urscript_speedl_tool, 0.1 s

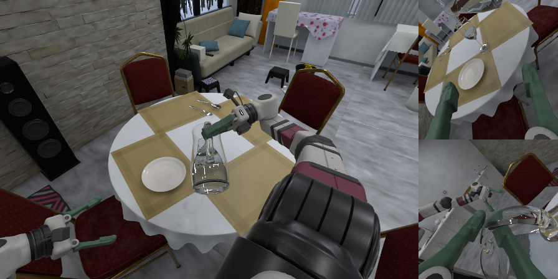R -5 397 463, -88 16 -45, -9 87 48, 11. L -286 543 275, 65 44 62, 52 35 -78, 100. Camera 773, 0 67 74, 100 0 0

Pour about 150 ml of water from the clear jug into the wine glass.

speedl(in_tool([0.000, 0.000, 0.000, 0.00, 0.00, 0.00]), a=5) # right
rq_move(255) # right
speedl(in_tool([0.000, 0.000, 0.000, 0.00, 0.00, 0.00]), a=5) # left
rq_move(0) # left
